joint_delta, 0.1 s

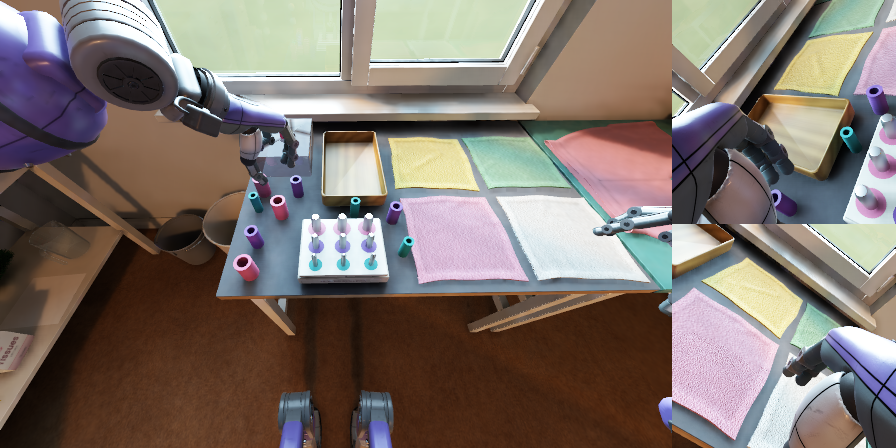R joints 52 142 -60 136 -36 3 149, 315 -424 202, 0 0 -100, 100 0 0, 96, tips 15 -12 123, 23 106 124, 6 106 125, -10 40 66. L joints 120 56 -80 124 73 -65 34, 488 107 225, 0 0 -100, -80 60 0, 45, tips 15 -18 124, 23 -77 125, 6 -78 125, -10 -40 66. Torso joints 345. Base. Head 0 55. Camera 182 0 493, 57 0 -82, 0 -100 0

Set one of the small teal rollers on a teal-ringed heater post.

R499501501500500499500500t500500500i500500500m500500500r500500500 L482543509469580541333505t500503500i500498500m500498500r500500500 B500500500 E499500
